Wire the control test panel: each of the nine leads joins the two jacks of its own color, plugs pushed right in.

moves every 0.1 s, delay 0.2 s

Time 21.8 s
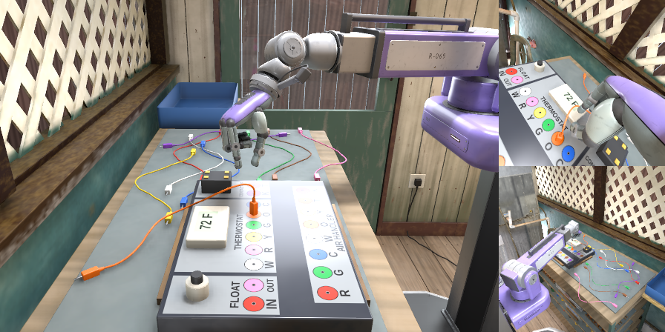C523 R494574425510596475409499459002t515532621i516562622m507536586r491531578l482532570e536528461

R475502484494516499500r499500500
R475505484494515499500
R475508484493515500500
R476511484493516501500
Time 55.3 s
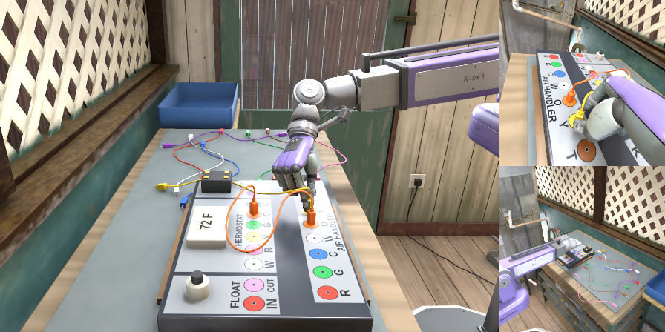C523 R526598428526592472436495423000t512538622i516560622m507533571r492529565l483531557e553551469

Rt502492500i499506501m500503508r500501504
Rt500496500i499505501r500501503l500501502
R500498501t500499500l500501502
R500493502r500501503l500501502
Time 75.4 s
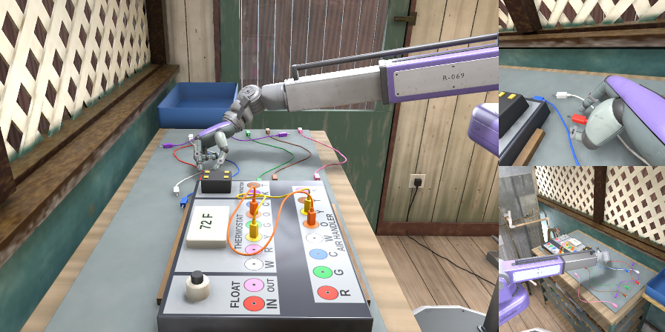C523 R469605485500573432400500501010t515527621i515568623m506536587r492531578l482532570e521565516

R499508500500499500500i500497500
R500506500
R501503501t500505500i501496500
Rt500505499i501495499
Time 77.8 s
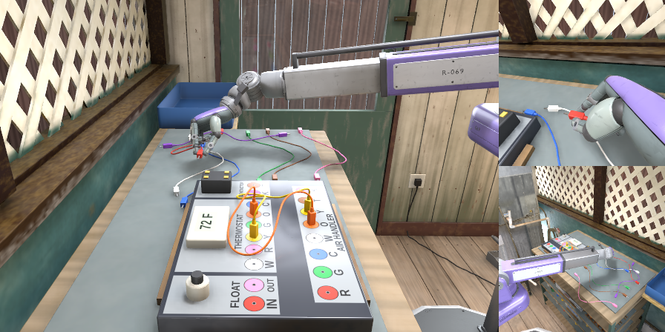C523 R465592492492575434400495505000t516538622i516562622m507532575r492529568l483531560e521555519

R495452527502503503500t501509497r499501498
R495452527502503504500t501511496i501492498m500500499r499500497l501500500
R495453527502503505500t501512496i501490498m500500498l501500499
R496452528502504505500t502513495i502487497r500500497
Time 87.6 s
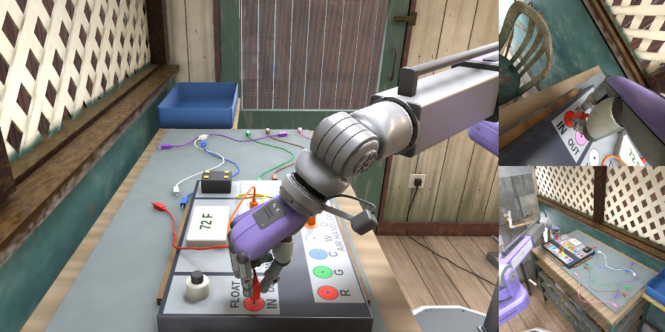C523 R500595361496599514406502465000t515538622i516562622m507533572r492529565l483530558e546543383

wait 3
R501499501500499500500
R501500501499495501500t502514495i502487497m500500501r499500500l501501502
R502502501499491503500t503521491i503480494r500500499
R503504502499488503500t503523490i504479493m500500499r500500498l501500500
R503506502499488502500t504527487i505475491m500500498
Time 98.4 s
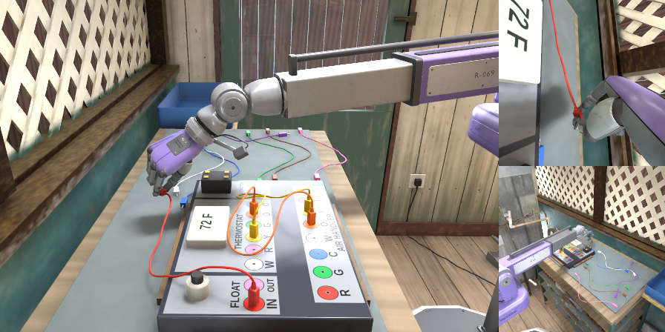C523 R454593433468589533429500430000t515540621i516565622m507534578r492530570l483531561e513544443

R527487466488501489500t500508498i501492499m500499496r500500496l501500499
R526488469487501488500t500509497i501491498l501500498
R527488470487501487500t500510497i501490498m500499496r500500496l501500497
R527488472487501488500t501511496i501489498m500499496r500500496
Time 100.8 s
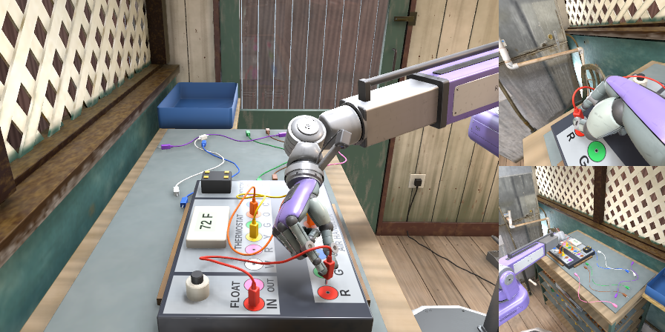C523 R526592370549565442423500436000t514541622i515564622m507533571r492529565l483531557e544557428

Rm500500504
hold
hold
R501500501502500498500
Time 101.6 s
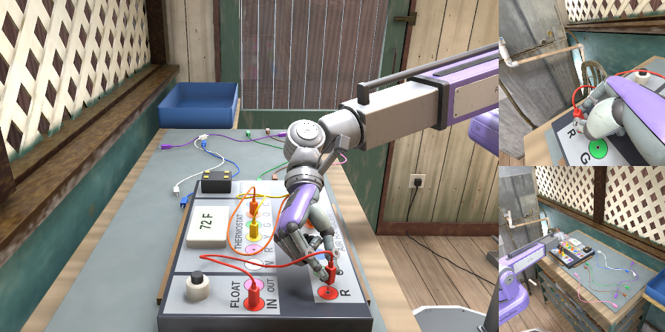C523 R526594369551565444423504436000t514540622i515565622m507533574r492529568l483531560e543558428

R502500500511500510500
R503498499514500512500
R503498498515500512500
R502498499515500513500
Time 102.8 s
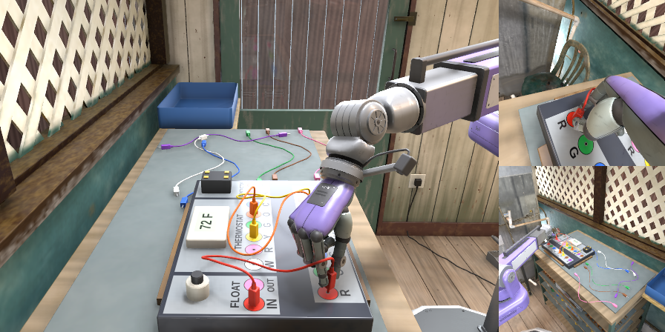C523 R527595369515598488421504439000t515540622i516565623m507533574r492530569l483530561e560544410

hold
hold
hold
R500500501
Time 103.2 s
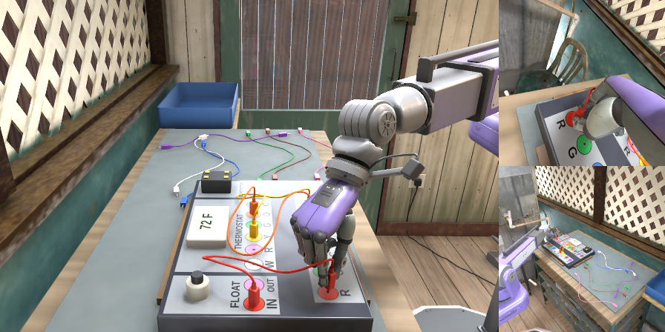C523 R527595369512599491421504439000t515541622i516565623m507533575r492530569l483530561e561543408

R500501501
hold
Rt501508497i501494499r500499498
Rt501509497i501493499m500500499r500499497l501501500
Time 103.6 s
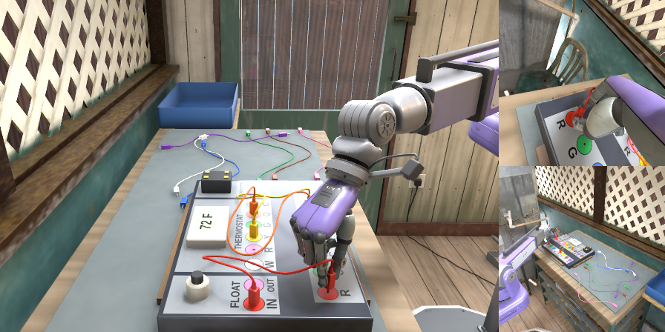C523 R527596369512599490421504439000t515541622i515565623m507533575r492530569l483530561e561544408

Rt501510496i501491498m500500498r500499496l501501498
R501500501500497500500t502519491i503481495m500500499r500500497l501500500
R501501502499492501500t505532481i506467487
R501503503498489502500t507540471i509457478m500500499r500500497l501500500
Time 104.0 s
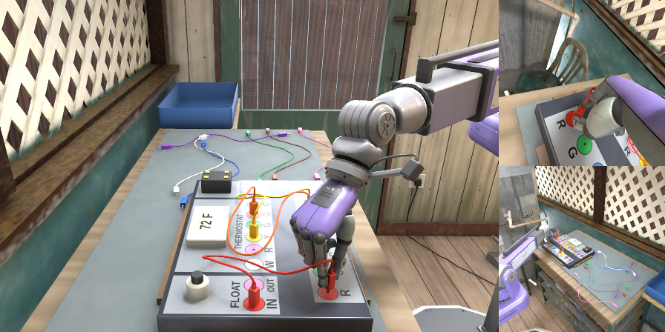C523 R527596369512599490421504439000t516541622i516565623m507533574r492529568l483531560e561544408

R501506503498488502500m500499498l500500499
R501507502499488502500i509457478m500499497r500500496l500500498
R501508502499488501500
R500509502499488500500
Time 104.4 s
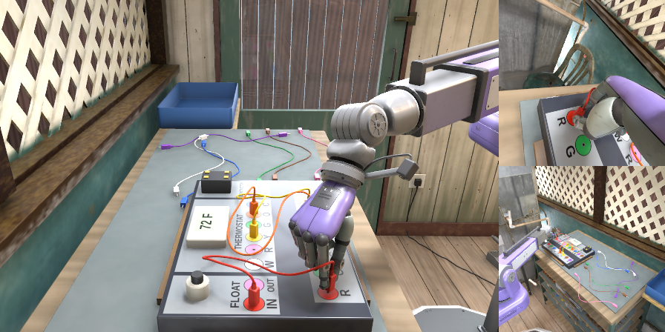C523 R527597369511599490430500428000t516543621i515564622m507533573r492529566l483531559e559545411

R500508501500488500500
R500507501501487500500
R500508501501487499500
R501508500500490499500
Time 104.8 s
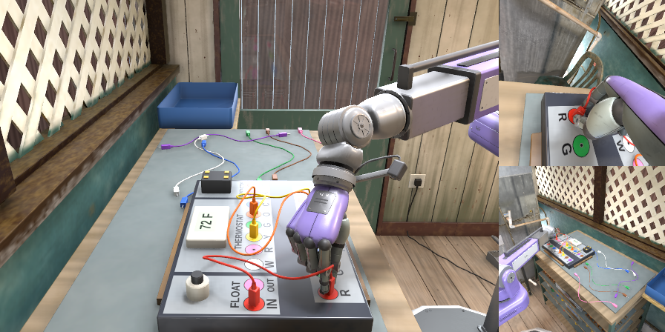C523 R527599370511599490444498417000t516544620i515565623m507533571r492529564l483531557e555547413

R501508500
hold
hold
R502505500t503532480i507462484m500500498l501501500
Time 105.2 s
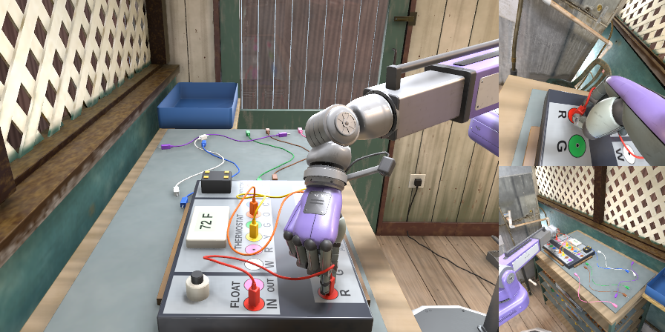C523 R526599370512599491455498411000t518545620i515565623m507532571r492529564l483531557e551548413

R502502500t502526485i506468488
R502500499t501523488i505472491
R502498499501499500500t500520490i504476493l501500500
R502498500t500519491i503478494
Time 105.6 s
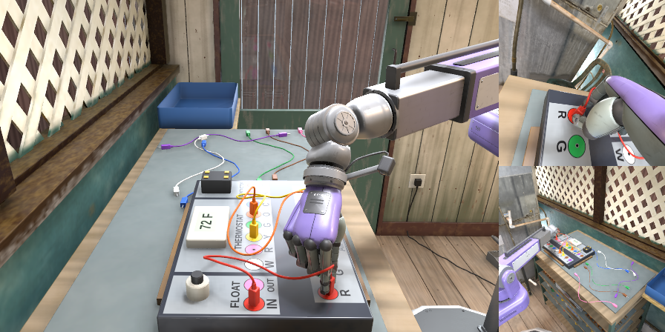C523 R526598370513599492455498411000t518544621i515565623m507533570r492529564l483531557e551548413

Rt500518492i503480495
Rt500517492i503481495
Ri503482495
Rt500516493m501500500
Rt499510495i502487497m500500503r499500502l501500503
R502500501t499497499i501495499m500501510r499500507l500500505
Rt498488500i500501500m499501513r499502512l499501512
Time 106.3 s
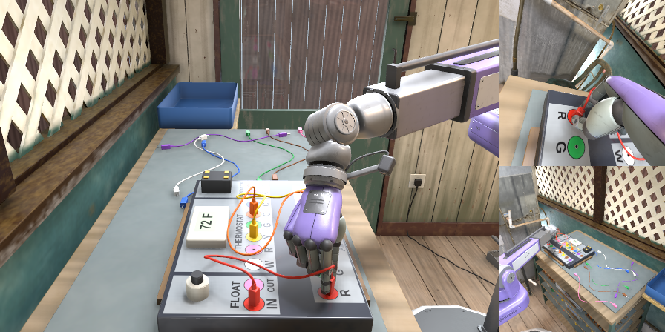C523 R526598369513599493456499410000t517542622i515565623m507533570r493529564l483531556e550547413

R502500501t498487500m499503512r499502510l500501508
Rt498488501i500501500
Rt499495500m500503504r500501503l500501502
R501498501t500499500m500501503l500501504
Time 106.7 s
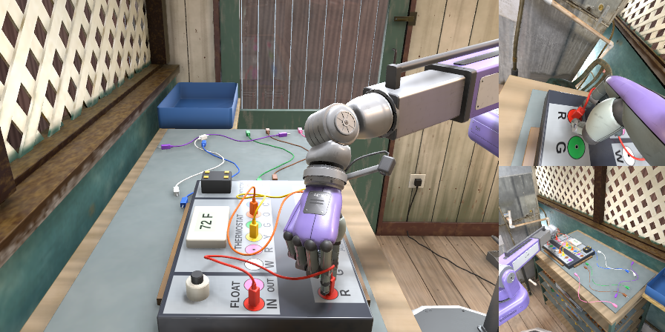C523 R526598369513599493456499410002t516534622i515566623m506534582r492531575l482531566e550547413

R501493501t500501500
R500486501r500500501
R499475502
R498467504i500498500l500500501
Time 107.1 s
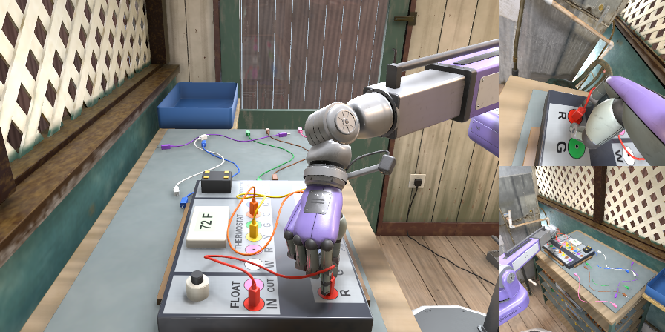C523 R526598369513599493456499410008t515529622i515567623m506536586r491532578l482532569e551546413

R496464509501501500500
R493464515501503501500t500499500i500501500
R490471526501505502500
R488480536502506503500
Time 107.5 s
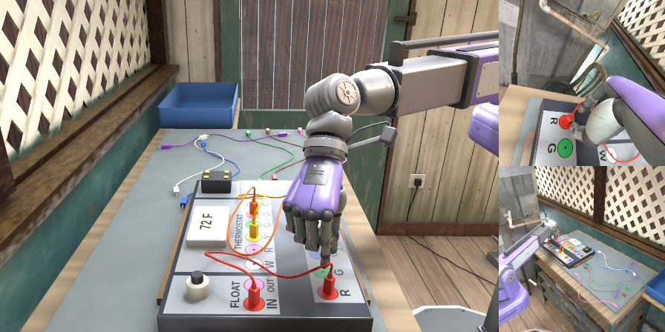C523 R525585371513599493455500410007t515529622i515566623m506536587r491532579l482532570e550536414

R486490543503508504500t500499500
R484496548503509505500
R483499551504509505500
R483500550504509504500
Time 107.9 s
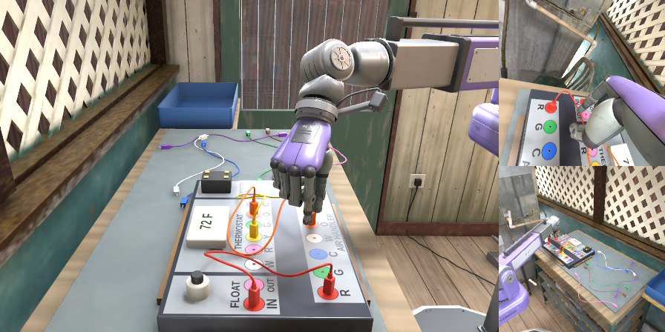C523 R520577385508600495447500415008t515528622i515567623m506536587r491532579l482532570e550528424

R483500550504509504500
R484501551504509505500
R484501552504509505500
R483502551505509504500
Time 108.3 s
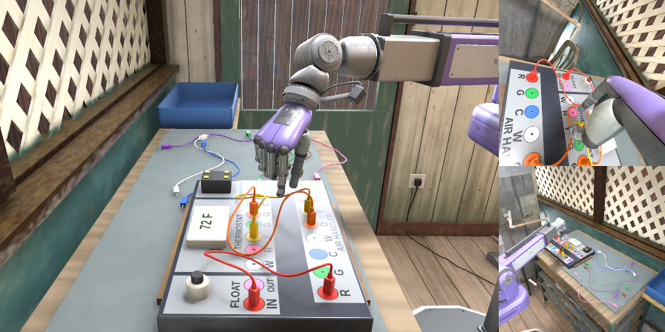C523 R512577406501600499436500423009t515528622i515567623m506536587r491532579l482532570e550528439

R483502550505509504500
R483503551505510504500
R483503550505510504500
R483503550505509504500
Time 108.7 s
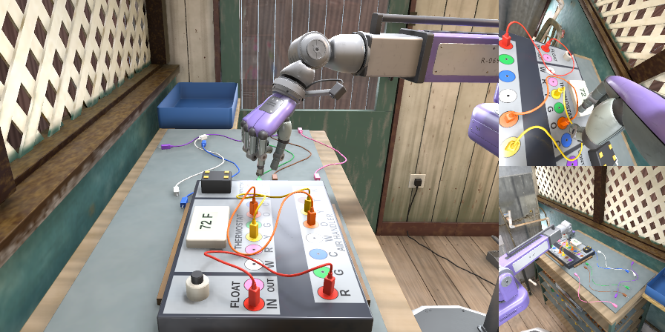C523 R504578428495600505427500432009t515528622i515567623m506536587r491532579l482532570e549528453

R482504550505509504500
R483504550505509503500
R482505551505509503500
R482505551505510503500
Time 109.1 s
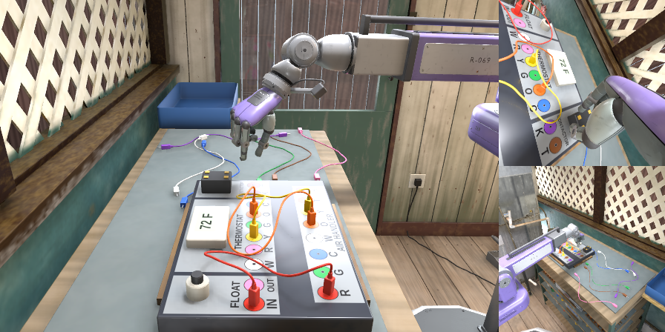C523 R496579450491599513418500443009t515528622i515567623m506536587r491532579l482532570e546530466

R483506550506510503500
R483506550506509503500
R482507550506509503500
R481507550506509503500
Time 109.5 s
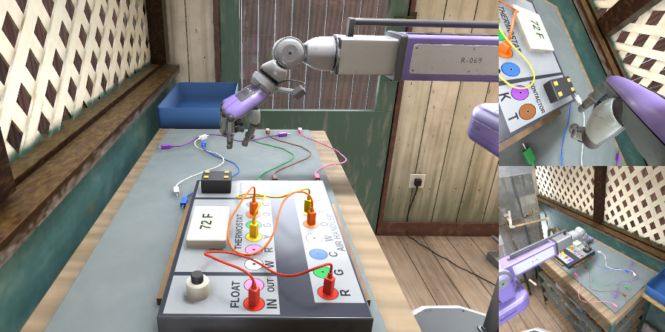C523 R488582472490597521411500455009t515528622i515567623m506536587r491532579l482532570e542532478

R481507550506509502500
R482508550506510502500
R482509550506510502500
R482509550506509502500
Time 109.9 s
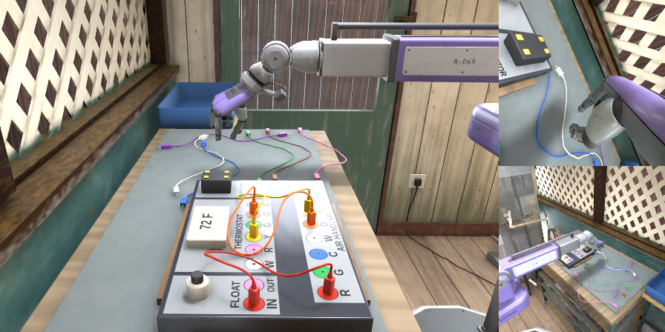C523 R480585493490595530406500467009t515528622i515567623m506536587r491532579l482532570e535536489

R482509549506509502500
R482509547506509501500
R482509547506509501500
R482510546506508501500
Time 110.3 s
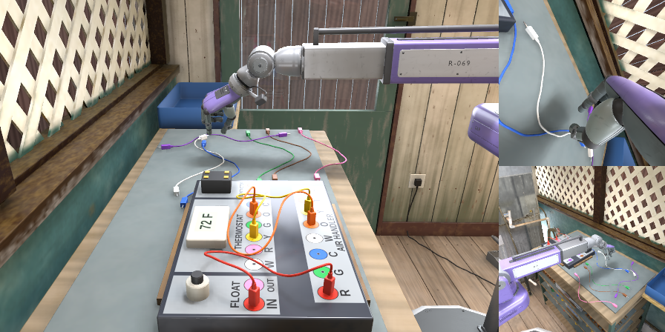C523 R472589515493592538402500481009t515528622i515567623m506536587r491532579l482532570e527540501

R483511544505508501500
R484512540505508501500
R488512532504506501500
R491510523503504500500
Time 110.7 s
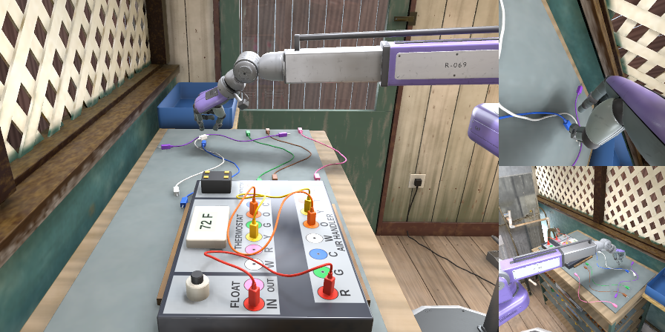C523 R465594535497589546400500493009t515528622i515567623m506536587r491532579l482532570e518545512

R495508514502503500500
R498506506
hold
hold
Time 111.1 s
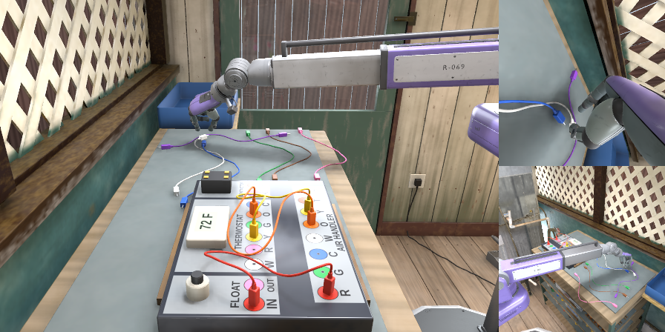C523 R460598546501587549400500501009t515528622i515567623m506536587r491532579l482532570e512550518

hold
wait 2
R501498499
hold
hold
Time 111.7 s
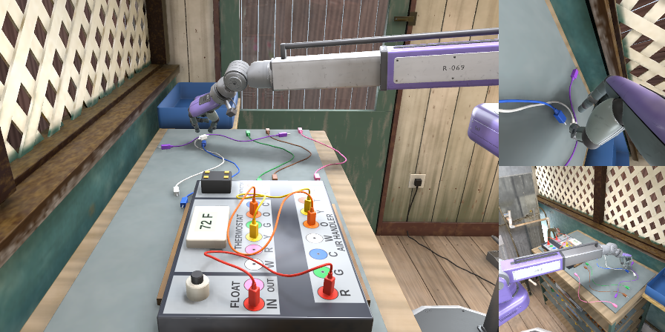C523 R460599546501587550400500501009t515528622i515567623m506536587r491532579l482532570e512551518

hold
R501501500503500500500
R501503499506500500500
R501507498510500500500
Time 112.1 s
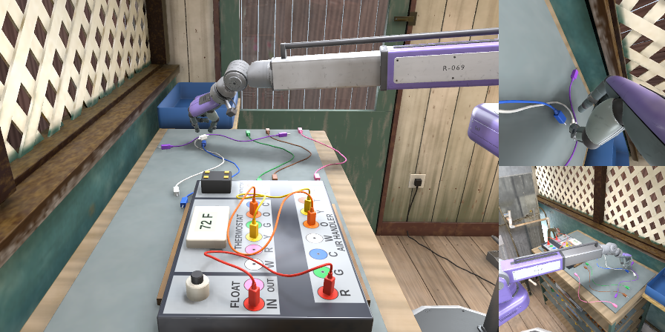C523 R460599546501586550400500501009t515528622i515567623m506536587r491532579l482532570e512551518

R501510499514501500500
R500513498517501500500
R500513498518500500500
R501513498515500500500
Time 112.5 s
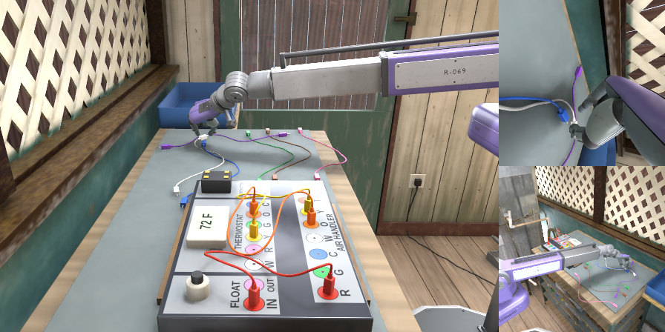C523 R460603546501577564400500502009t515528622i515567623m506536587r491532579l482532570e512556513

R501512498511501500500t500502500i500497500
R501511499507501500500t500505500i500494499
R501508500
R501506500501500500500t500505500
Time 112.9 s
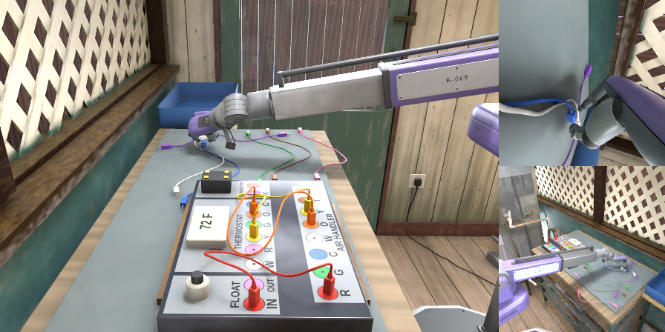C523 R460608546502563578400500502008t515528622i515566623m506536587r491532579l482532570e511567505

R501504500t500504500i500501500
R501501500t500504500
Rt501504500
Rt501505500i500502500
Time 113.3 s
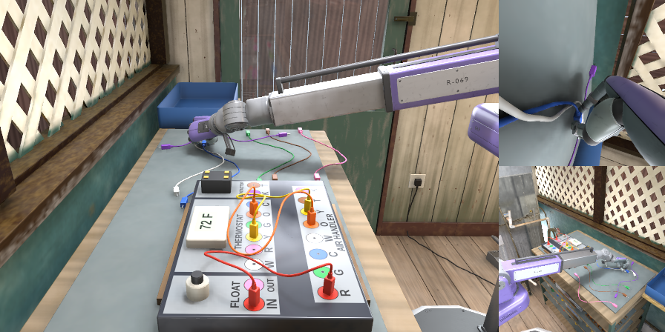C523 R460610545502561579400500502000t514534622i516562622m506536587r491532579l482532570e511571504

Rt501505500
Rt501506500i499506501
Rt501506500i499507501
Rt501506499
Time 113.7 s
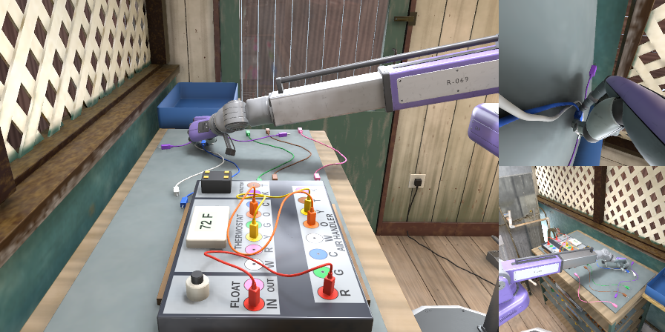C523 R460610546502561579400500502000t514537623i516564622m506536587r491532579l482532570e511571504

Rt501506498i500497500m500500499r500500499
Rt502511496i501490499m500499497r500499497l501500498
Rt502515494i502485498m500498496r500499496l501499496
Rt502512495i502490498m500498496r500499496
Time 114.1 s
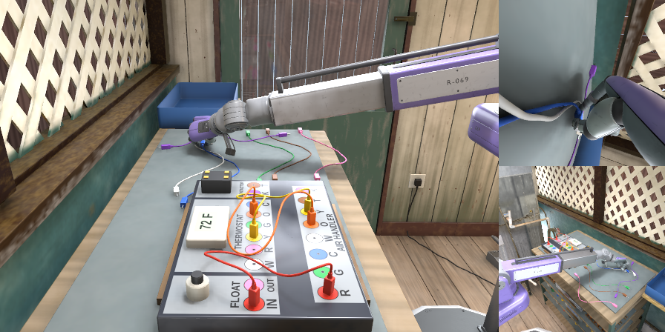C523 R460610546502561579400500502000t514539623i515568623m506537587r491532578l482532570e511571504

Rt502509497i501495499m500498496r500499496l501499496
R501498501m501498496r500499496l501499496
R501494500i500495499m501498496r500499496
R501487499t501510497m501498496r500499496l501500497
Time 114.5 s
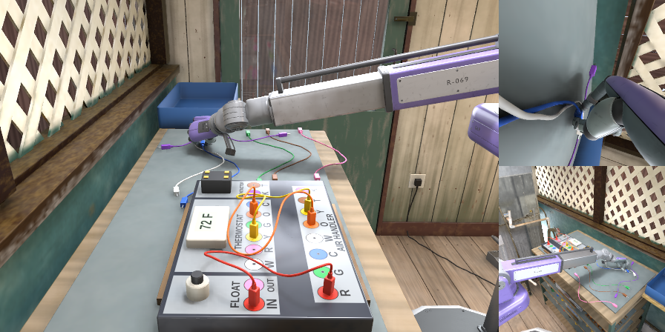C523 R460610546502561579400500502000t514540622i516564623m506536584r492530574l483531565e511571504

R502479498m500498496r500499496l501500497
R504469496i501494499m500498496r500499496
R506459493
R507453491499500500500t500509497i501493499m500499496r500500496l500500499
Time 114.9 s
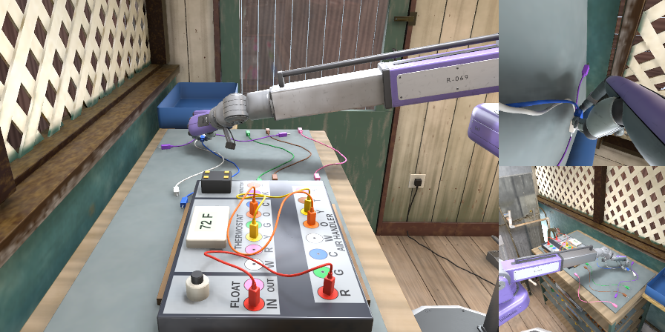C523 R460604545502561579400500502000t515541623i515565623m507535582r492529570l483531561e512567504

R508449490
R509447489t499508497m500499496
R509446488499500500500t500510496i501493499m500499496r500500497
R508446487m500499496
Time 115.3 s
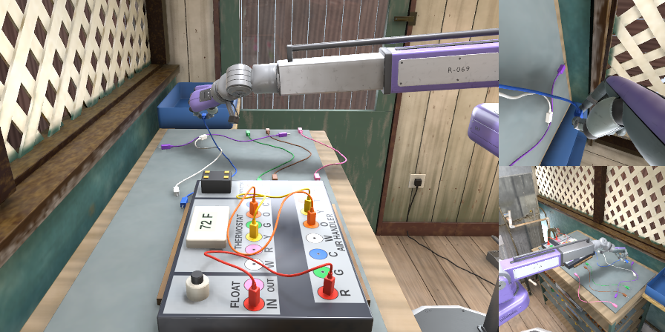C523 R463584541501562578400500502000t515541623i516564623m506535579r492529567l483530559e515550501

R509446487499500500500t500511495i501491498m500499496r500500497l501500499
R509446488499500500500t500513495i501489498m500499496
R509446489498500500500t501514494i502487497m500499496r500500497
R509447489498500500500t501515494i502484497
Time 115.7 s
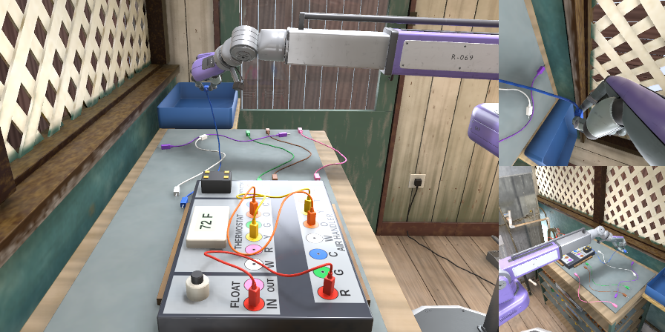C523 R467558534501564577400500502000t515542622i515565623m506534575r492529565l483530558e519525495

R509447488497500500500t502516493i503483496m501499497l500501500
R509446489497500500500m501499497
R509446491497500500500
R509447494497500500500m500499498
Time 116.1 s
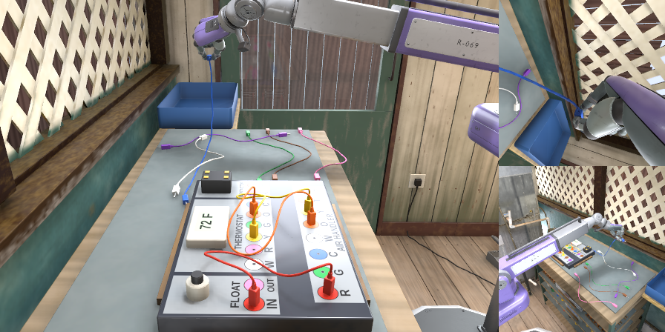C523 R470539530501567574400500501000t514542622i516564623m507534572r492529565l483531557e522510493

R509446497497500500500
R510447502497500500500
R511448506496501500500
R511453511495501500500
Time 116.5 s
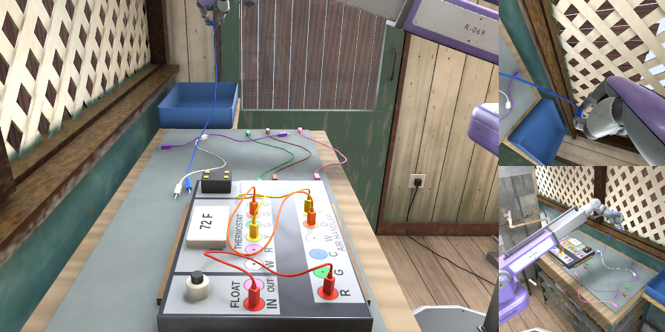C523 R473516527501570571400500501000t514542622i516564623m507533571r492529564l483531557e524489492

R510460516495500500500
R511469521495500500500
R511478525495500500500
R511487528495500501500
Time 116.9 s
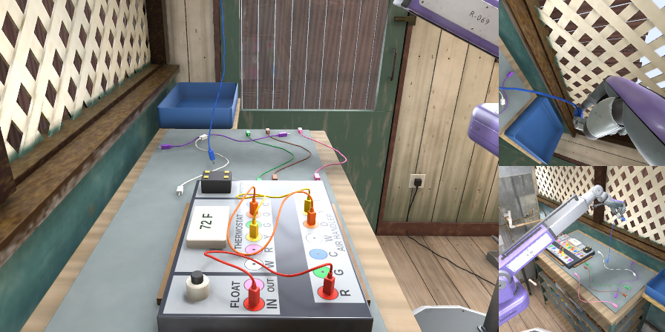C523 R477497532501575566400500501000t514542622i516564623m507533571r492529564l483531557e527470497

R512494530494500501500t501512495i501489497l501500500
R512496530494500500500t501507497i500494499
R511497528494500500500m500499500l501500501
R511500524494500500500l501500502
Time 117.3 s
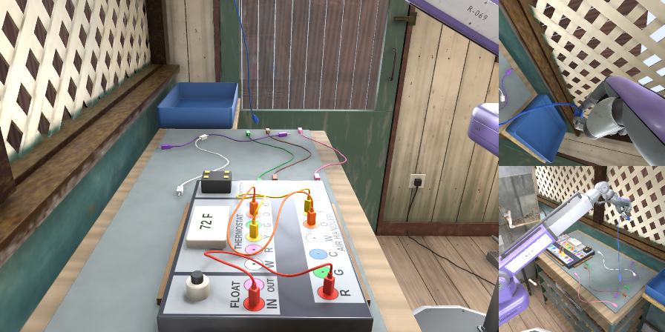C523 R482493545501581559400500501000t514542622i516565623m507533571r492529564l483531556e532462513

R511503520493500500500i501492499m500500501r499501500
R510507514493500500500
R509513508492500500500
R508518501492500500500
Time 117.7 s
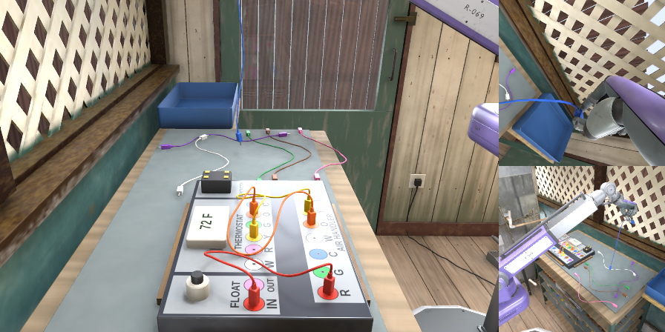C523 R486494553501586551400500501000t514541622i516565623m507533572r492529565l483531557e534461522

R508523494491500500500
R508525485491500500500
R507526478491500500500
R506526472491500500500
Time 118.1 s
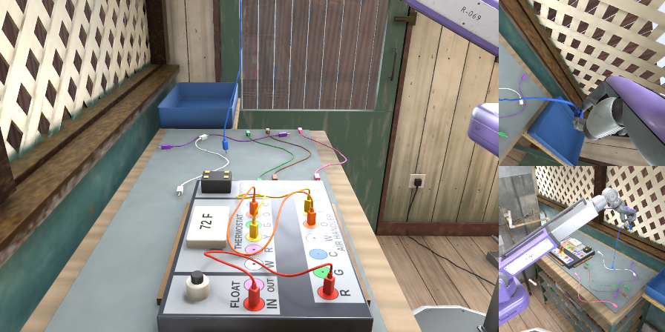C523 R489503552501592540400500501000t514541622i516564623m507533572r492529565l483531558e537466527

R506525466491500501500
R505525462491500500500
R505525459490500500500t501509497
R504525457490500500500t501511496i501491498r500500498
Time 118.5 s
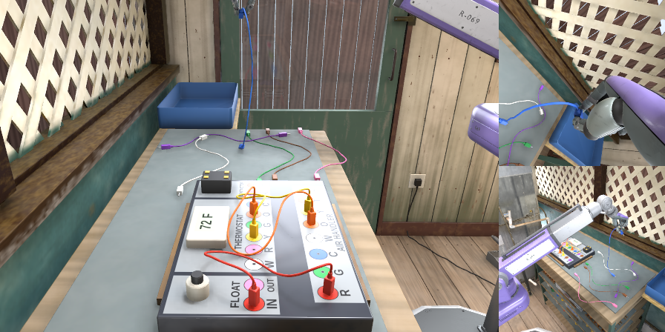C523 R491515539500596528400500501000t514541622i516564623m507533572r492529565l483531558e541475522

R505526457490500500500t501512495i501489497m500500499
R505526457490500500500t502514494i502487497l501500500
R505525457489500500500t502515494i502485497m500499498
R504525458489500500500t502516493i502483496
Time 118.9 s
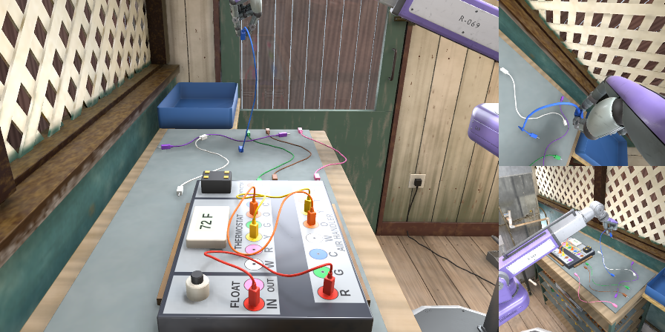C523 R493526520500599514400500501000t514541622i515565622m507533572r492529565l483531558e543484512

R504525457488499500500i502483496
R504526457488499500500m500500499
R504526457488500501500t502517493i502485496
R505526458488500501500
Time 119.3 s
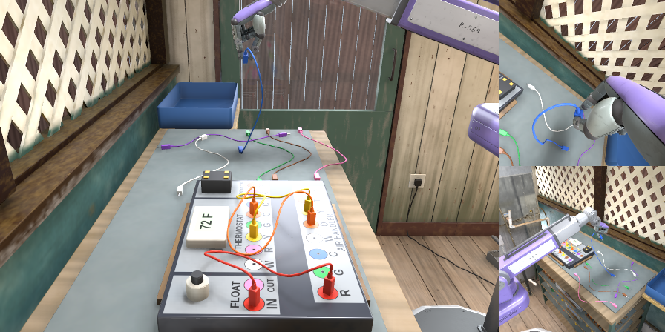C523 R495539498500600496400500500000t514541622i516563622m507533571r492529565l483531557e546497500

R505525458488500500500
R505526457487500500500
R504526458487500500500
R504525459487500500500
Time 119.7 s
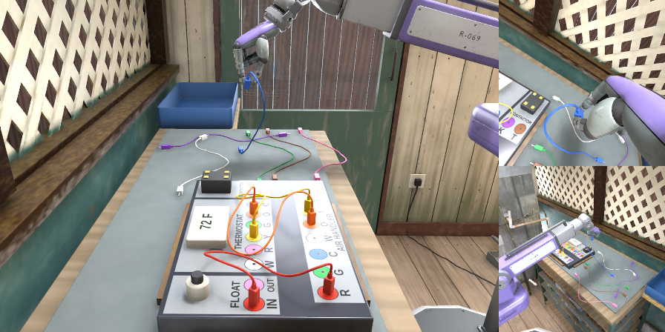C523 R496549481500598481400500501000t514542622i515564622m507533571r492529565l483531557e548505493

R504526459487500500500
R505527459487499501500
R505527459486499501500
R504526460486500500500
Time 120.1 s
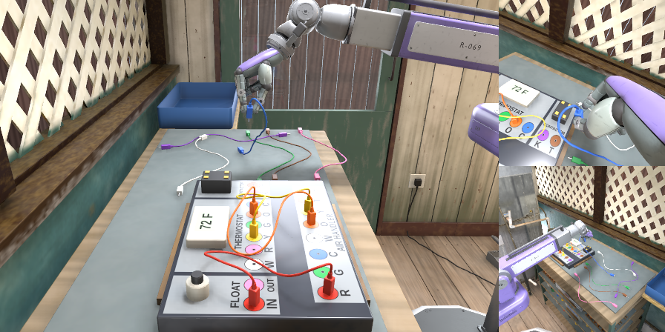C523 R498561462500593463400500501000t514542622i515564622m507533571r492529565l483531557e550517484

R504527461487500500500
R503529466489500500500
R503532472491500500500
R502532481493500501500
